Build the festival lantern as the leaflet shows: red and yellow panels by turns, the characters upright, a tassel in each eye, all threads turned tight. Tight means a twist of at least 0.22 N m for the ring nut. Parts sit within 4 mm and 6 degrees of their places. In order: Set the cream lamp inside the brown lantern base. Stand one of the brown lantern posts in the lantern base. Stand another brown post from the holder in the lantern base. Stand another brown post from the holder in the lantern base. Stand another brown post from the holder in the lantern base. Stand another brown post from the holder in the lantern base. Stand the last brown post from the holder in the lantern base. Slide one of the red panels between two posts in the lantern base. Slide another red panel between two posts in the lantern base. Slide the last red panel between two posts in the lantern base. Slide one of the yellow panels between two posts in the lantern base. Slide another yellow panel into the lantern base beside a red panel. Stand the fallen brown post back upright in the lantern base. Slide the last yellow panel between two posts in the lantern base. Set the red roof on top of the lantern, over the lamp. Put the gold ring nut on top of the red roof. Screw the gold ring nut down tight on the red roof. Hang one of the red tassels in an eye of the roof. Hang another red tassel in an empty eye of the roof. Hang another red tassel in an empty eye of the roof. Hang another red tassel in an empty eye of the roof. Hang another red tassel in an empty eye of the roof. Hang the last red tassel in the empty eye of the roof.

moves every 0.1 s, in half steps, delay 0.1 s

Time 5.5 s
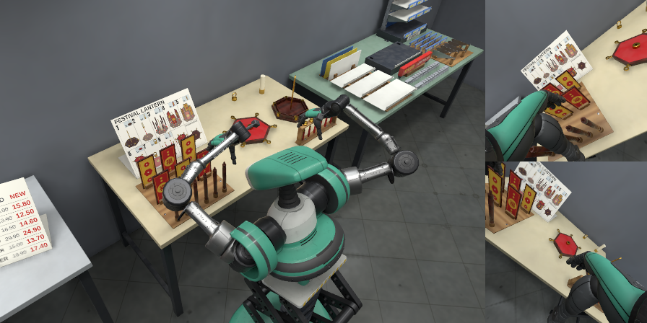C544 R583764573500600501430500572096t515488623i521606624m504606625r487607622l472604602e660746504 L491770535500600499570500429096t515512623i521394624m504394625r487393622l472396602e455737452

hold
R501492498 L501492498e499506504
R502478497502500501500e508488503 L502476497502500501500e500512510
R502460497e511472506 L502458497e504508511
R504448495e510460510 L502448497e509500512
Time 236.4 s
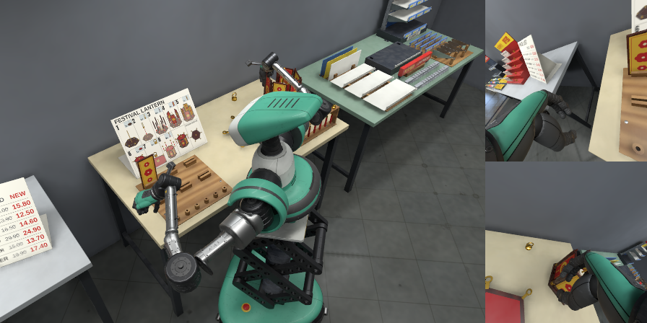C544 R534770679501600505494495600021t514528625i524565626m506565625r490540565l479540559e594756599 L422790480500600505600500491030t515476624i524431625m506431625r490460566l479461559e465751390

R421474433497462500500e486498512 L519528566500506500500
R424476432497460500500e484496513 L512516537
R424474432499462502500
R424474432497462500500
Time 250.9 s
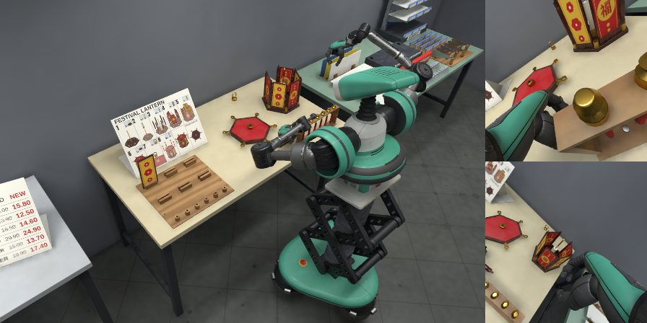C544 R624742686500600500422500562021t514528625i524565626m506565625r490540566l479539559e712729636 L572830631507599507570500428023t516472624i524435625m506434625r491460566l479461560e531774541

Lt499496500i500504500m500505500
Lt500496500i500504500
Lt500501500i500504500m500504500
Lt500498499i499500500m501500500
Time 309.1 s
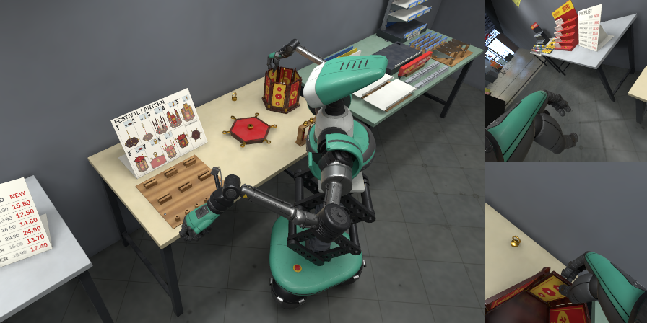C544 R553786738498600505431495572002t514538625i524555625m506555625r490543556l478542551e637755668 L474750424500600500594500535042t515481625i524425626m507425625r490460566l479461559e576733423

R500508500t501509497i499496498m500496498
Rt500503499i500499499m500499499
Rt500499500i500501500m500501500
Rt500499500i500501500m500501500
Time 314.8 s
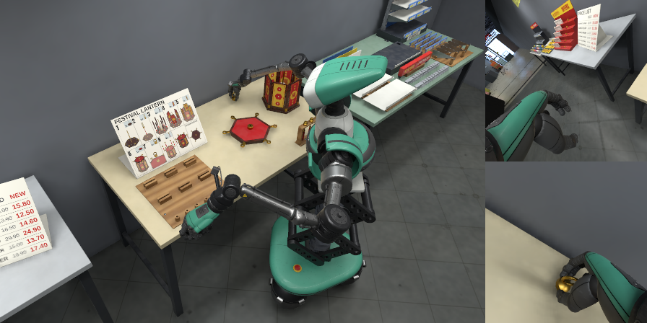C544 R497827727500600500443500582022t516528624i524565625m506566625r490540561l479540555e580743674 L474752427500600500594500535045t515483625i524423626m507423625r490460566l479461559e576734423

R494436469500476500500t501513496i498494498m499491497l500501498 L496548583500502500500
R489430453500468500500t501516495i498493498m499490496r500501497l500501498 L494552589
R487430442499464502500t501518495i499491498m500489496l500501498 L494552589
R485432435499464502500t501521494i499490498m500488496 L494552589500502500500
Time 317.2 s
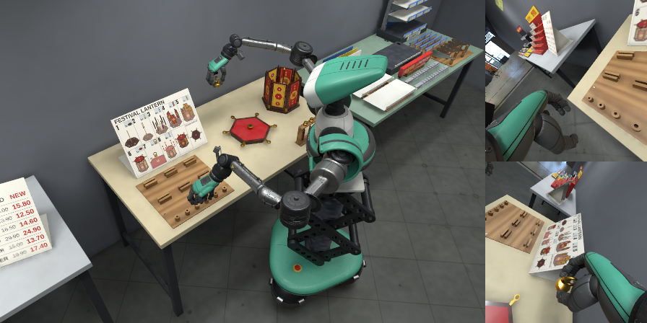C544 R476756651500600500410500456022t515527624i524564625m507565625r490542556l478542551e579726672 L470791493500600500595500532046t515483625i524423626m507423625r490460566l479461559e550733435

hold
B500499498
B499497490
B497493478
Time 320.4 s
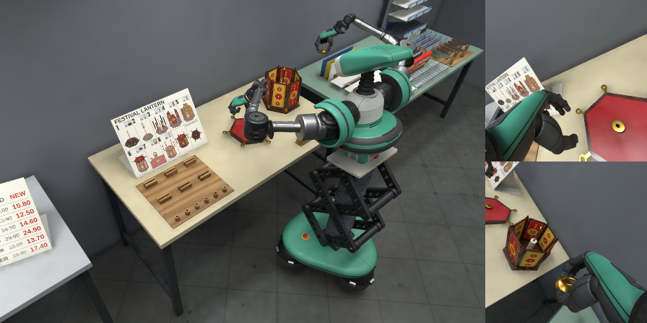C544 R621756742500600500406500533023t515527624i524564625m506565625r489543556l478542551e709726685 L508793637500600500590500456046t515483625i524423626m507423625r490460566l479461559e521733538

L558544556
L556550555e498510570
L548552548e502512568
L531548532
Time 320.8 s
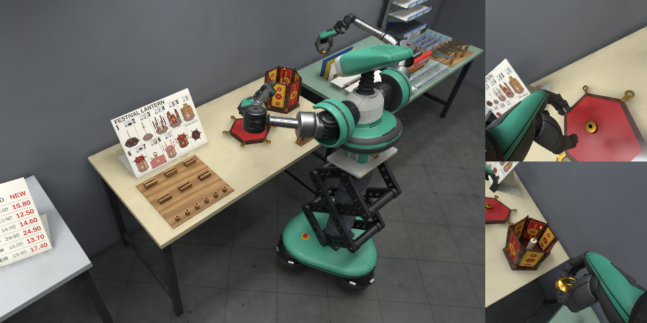C544 R621756742500600500406500533023t515527624i524564625m506565625r489543556l478542551e709726685 L518801646500600500589499455046t515483625i524423626m507423625r490460566l479461559e520735552

L513540513
L504528501
L501514498
hold
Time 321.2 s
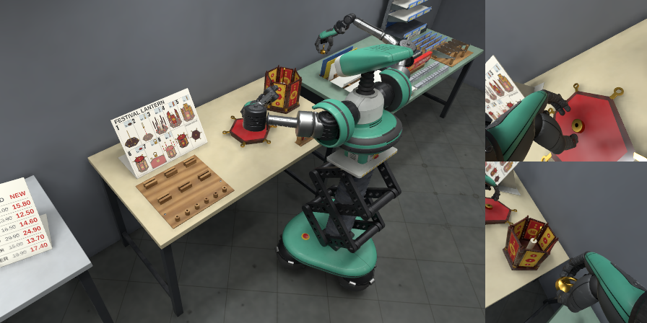C544 R621756742500600500406500533023t515527624i524564625m506565625r489543556l478542551e709726685 L522810651500600500589500455046t515483625i524423626m507423625r490460566l479461559e521738559

L498500499
hold
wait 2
L497524500t500493500i499506500m500505500
L497548500t500488500i499512500m500511500
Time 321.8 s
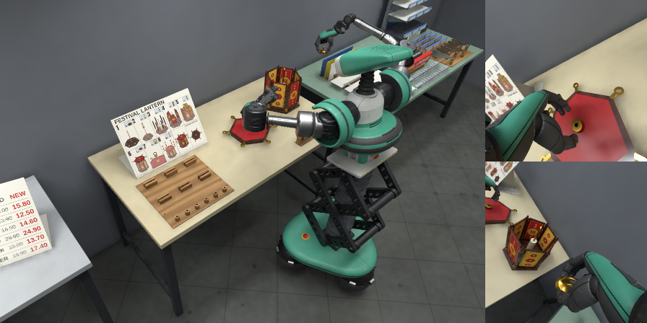C544 R621756742500600500406500533023t515527624i524564625m506565625r489543556l478542551e709726685 L522810650500600500589500455046t515483625i524423626m507423625r490460566l479461559e521739559

L497560500t500488500i500512500m500512500
L497554500t500497499i500502499m500501499e503516512
L501534498t501490497i500505498m500504498r500500498l500499499
Lt500494498i500504499m500504499r500500499l500499500
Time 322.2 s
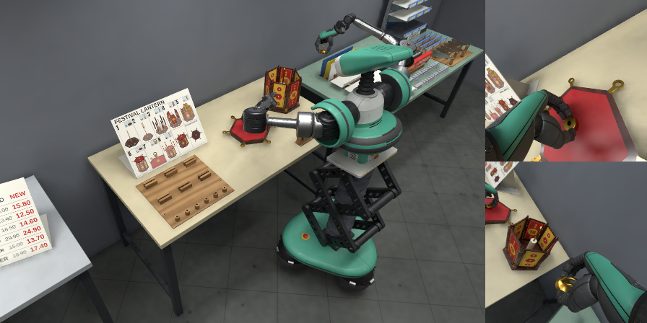C544 R621756742500600500406500533023t515527624i524564625m506565625r489543556l478542551e709726685 L522821651500600500589500455026t515473625i524434626m507432625r490460566l479461559e521743561

Lt501492498i499507499m499507499r500500498l501499499
Lt501491498m499508498r500500497l501500498
Lt501489498
Lt501488497i499506499m500507498r500500497l500500498
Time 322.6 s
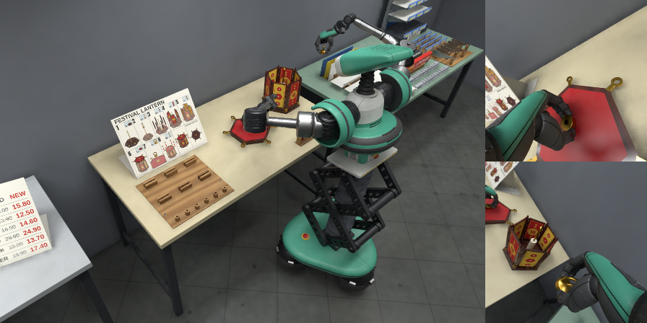C544 R621756742500600500406500533023t515527624i524564625m506565625r489543556l478542551e709726685 L522823651500600500589500455024t515472624i524435625m506433625r490459564l479460558e521743561

L500498500t502486497m500508498l500500498
L500482500
L500460500500502500500t502484496i499507498m500509497r500499498l500499498
L503436505502504501500
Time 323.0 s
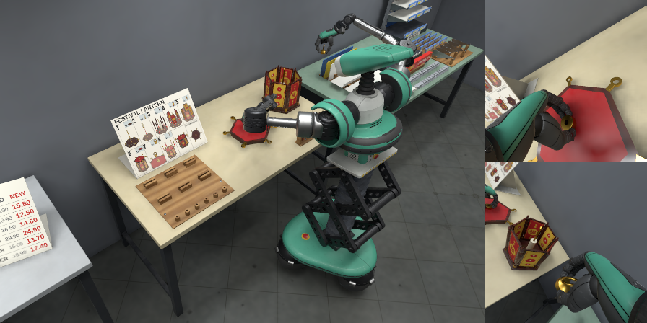C544 R621756742500600500406500533023t515527624i524564625m506565625r489543556l478542551e709726685 L522822650500600500589500455023t515472624i524435625m506433625r490460561l479460556e521743561

L511420511500508500500t500483494i499509497m500510496r500499498l500499498
L521402519500512500500t500481494r500499498l500499498e500460500
L526392525500514500500r500499498e502454507
L531390529500514500500r500499498l500499498e504456514
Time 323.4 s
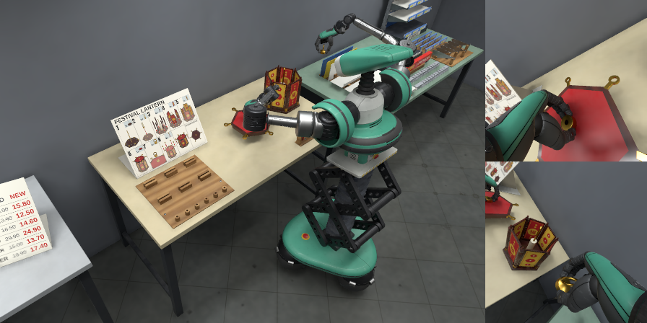C544 R621756742500600500406500533023t515527624i524564625m506565625r489543556l478542551e709726685 L524806653500600500587500450022t516472624i524436625m506433625r490458558l478459553e521737559

L532392533500514500500e506460518
L534396537500514500500e511458529
L535398543500514500500
L539406551500514500500
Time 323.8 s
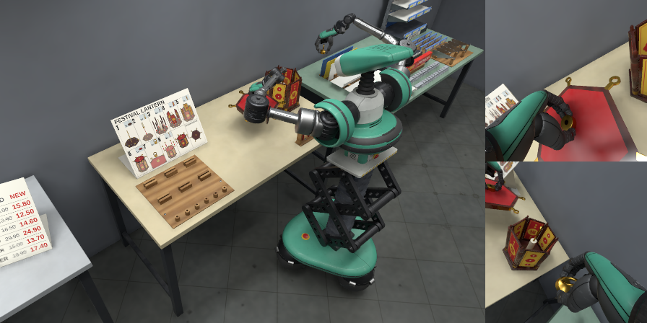C544 R621756742500600500406500533023t515527624i524564625m506565625r489543556l478542551e709726685 L530786659500600500582500442022t515472624i524436625m506433625r490458557l478458551e522728563

L543414562500514500500
L546426574500514500500
L550436582500514500500e537470575
L550446588500514500500e545474579
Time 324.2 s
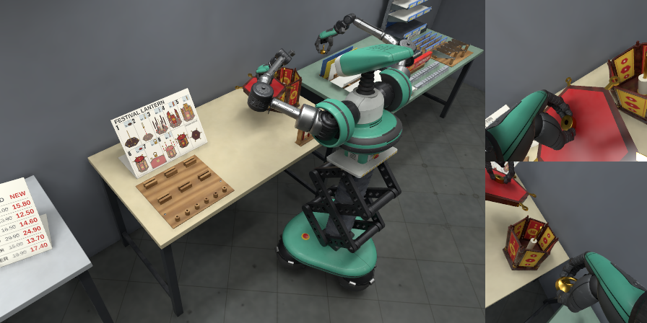C544 R621756742500600500406500533023t515527624i524564625m506565625r489543556l478542551e709726685 L539766672500600500575500433022t515472624i524436625m506433625r490458557l478458551e527721575

L549452590503514500500e549480577
L549458592503514500500e556488577
L549464597502514501500e567490580
L552474599502514501500
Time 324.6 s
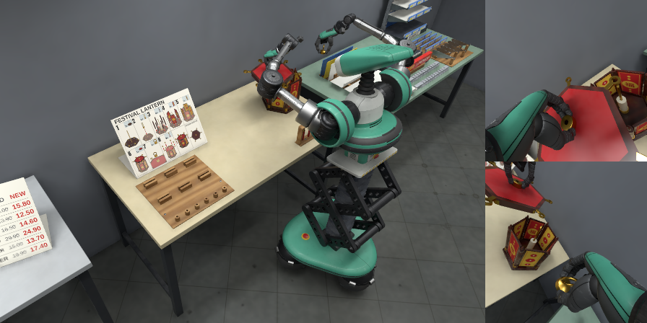C544 R621756742500600500406500533023t515527624i524564625m506565625r489543556l478542551e709726685 L550756691500600500567499426022t515472624i524436625m506433625r490458557l478458551e538717592

L552484599502514501500
L551498596503514500500
L546512590503512500500
L535528568502510501500
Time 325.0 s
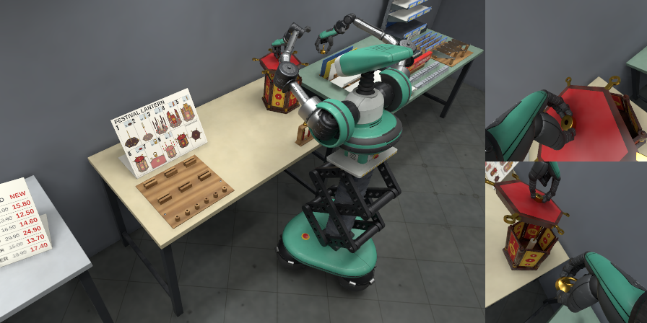C544 R621756742500600500406500533023t515527624i524564625m506565625r489543556l478542551e709726685 L560752710500600499560499420022t515472624i524436625m506433625r490458557l478458551e557718609

L524540544502506501500
L510534523502504501500
L501522508
hold
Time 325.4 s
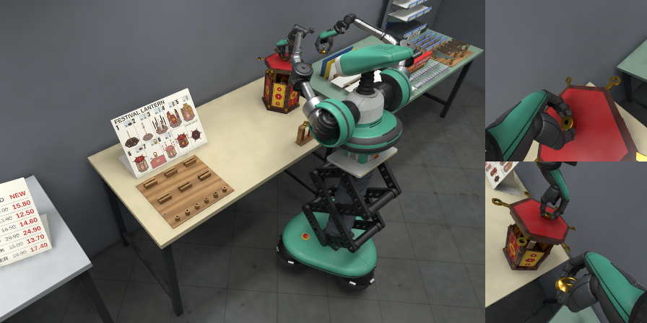C544 R621756742500600500406500533023t515527624i524564625m506565625r489543556l478542551e709726685 L568759723501600499555499416022t515472624i524436625m506433625r490458557l478458551e572724618

hold
L498498499
hold
hold
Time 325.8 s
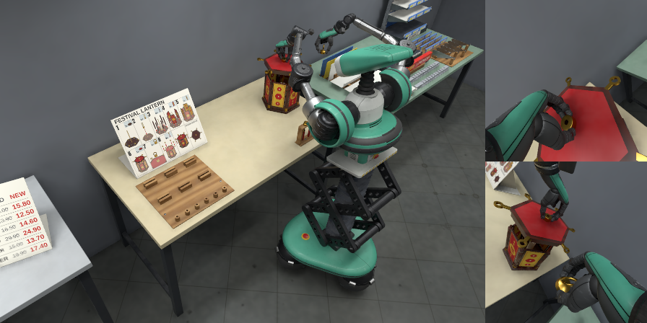C544 R621756742500600500406500533023t515527624i524564625m506565625r489543556l478542551e709726685 L567760723500600500554500416022t515472624i524436625m506433625r490458557l478458551e572724618

L501498498
hold
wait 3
Lt501482495i498508498m499511496r500499499
L501496498
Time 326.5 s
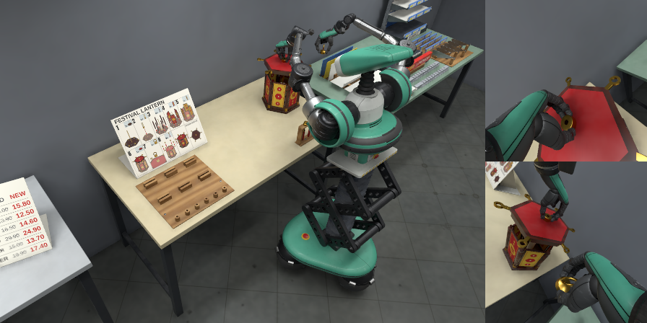C544 R621756742500600500406500533023t515527624i524564625m506565625r489543556l478542551e709726685 L567761723500600500554500416022t515472624i524436625m506433625r490457556l478458551e572724618

hold
Rt500515496i499495499m500491496
Lt501483495
Lt501484495i499507498m500510496
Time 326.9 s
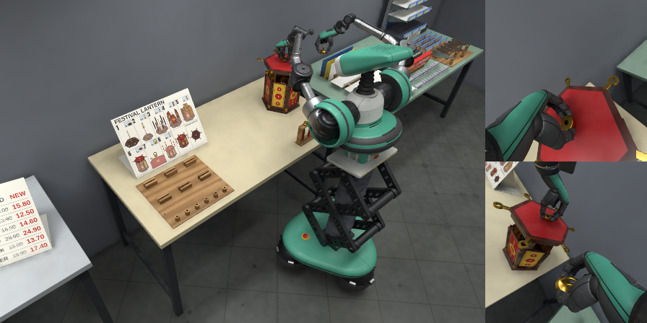C544 R621756742500600500406500533023t515527624i524564625m506565625r489543556l478542551e709726685 L567760723500600500554500416022t515472624i524436625m506433625r490457556l478458551e572724618

L502500497502502501500
L508506493502508501500
L510514490502510501500
L509518492502508501500
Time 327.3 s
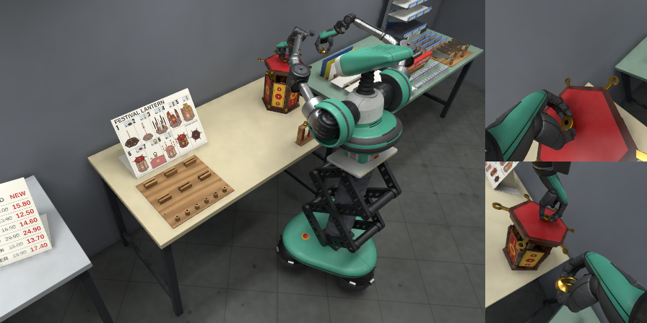C544 R621756742500600500406500533023t515527624i524564625m506565625r489543556l478542551e709726685 L568762722500600500551501414022t515472624i524436625m506433625r490457556l478458551e569724617

L505516497
L501512498e496500499
L501508498e498496499
hold
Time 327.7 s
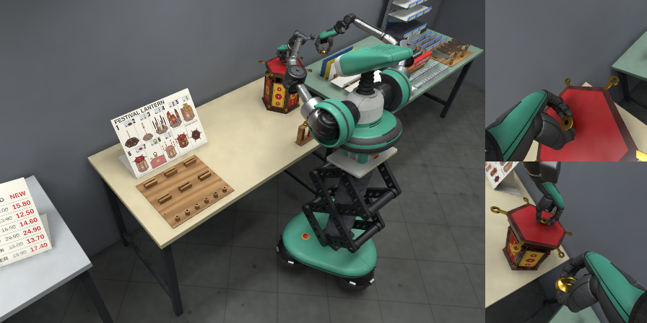C544 R621756742500600500406500533023t515527624i524564625m506565625r489543556l478542551e709726685 L569765722499600501549501413022t515472624i524436625m506433625r490457556l478458551e565726616

hold
hold
hold
L500498500
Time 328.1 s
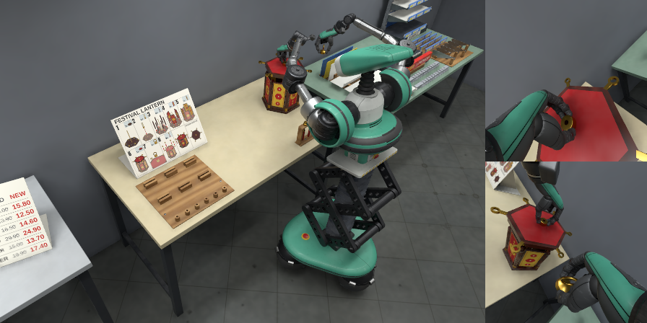C544 R621756742500600500406500533023t515527624i524564625m506565625r489543556l478542551e709726685 L569766722499600501549501413022t515472624i524436625m506433625r490457556l478458551e565725615

L499502502501502498500
L500514500
L498526499
L500524500
